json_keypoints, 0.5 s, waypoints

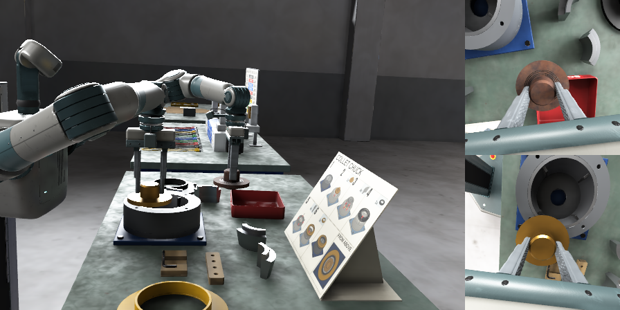R 460 -124 162, -1 -1 -100, 98 18 -1, 54. L 668 173 146, -1 0 -100, -17 98 1, 54. Base. Camera 757 -1365 520, -6 98 -20, 100 7 5
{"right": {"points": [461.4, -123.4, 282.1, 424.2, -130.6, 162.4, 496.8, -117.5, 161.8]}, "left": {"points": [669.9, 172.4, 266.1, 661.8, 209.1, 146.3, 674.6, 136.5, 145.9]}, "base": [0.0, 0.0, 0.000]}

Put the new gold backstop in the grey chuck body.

{"right": {"points": [472.3, -4.8, 281.0, 440.9, -10.4, 161.1, 503.5, 0.9, 161.0]}, "left": {"points": [759.0, 256.3, 254.0, 753.0, 287.7, 134.0, 764.1, 225.0, 133.9]}, "base": [0.0, -0.1, 0.000]}
